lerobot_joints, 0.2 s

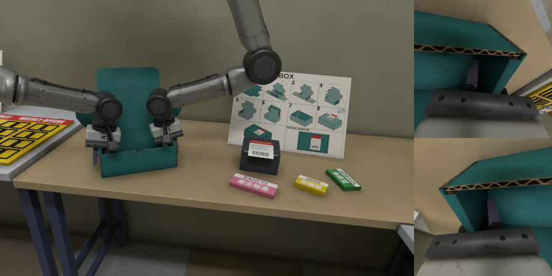R joints -5 30 -83 103 -5 -84 71, 56 -131 28, 5 -21 -98, -23 95 -21, 20. L joints -29 17 -57 100 -19 -82 76, 3 88 27, -5 20 -98, -23 95 21, 20. Torso joints 605. Base. Camera -771 -123 457, 90 -14 -42, -13 -99 5
{"right_j1.pos": -4.7, "right_j2.pos": 30.0, "right_j3.pos": -82.7, "right_j4.pos": 103.0, "right_j5.pos": -5.1, "right_j6.pos": -84.3, "right_j7.pos": 71.4, "right_grip.pos": 21, "left_j1.pos": -28.5, "left_j2.pos": 17.2, "left_j3.pos": -56.5, "left_j4.pos": 99.5, "left_j5.pos": -18.7, "left_j6.pos": -82.0, "left_j7.pos": 76.4, "left_grip.pos": 21, "t1.pos": 604.9, "forward.pos": 0.0, "left.pos": 0.0, "turn_left.pos": 0.0}

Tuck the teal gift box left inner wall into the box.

{"right_j1.pos": -4.7, "right_j2.pos": 29.9, "right_j3.pos": -82.9, "right_j4.pos": 102.8, "right_j5.pos": -5.5, "right_j6.pos": -84.7, "right_j7.pos": 71.4, "right_grip.pos": 18, "left_j1.pos": -28.4, "left_j2.pos": 16.9, "left_j3.pos": -56.3, "left_j4.pos": 98.4, "left_j5.pos": -18.8, "left_j6.pos": -82.2, "left_j7.pos": 76.6, "left_grip.pos": 18, "t1.pos": 603.5, "forward.pos": 0.0, "left.pos": 0.1, "turn_left.pos": 0.0}
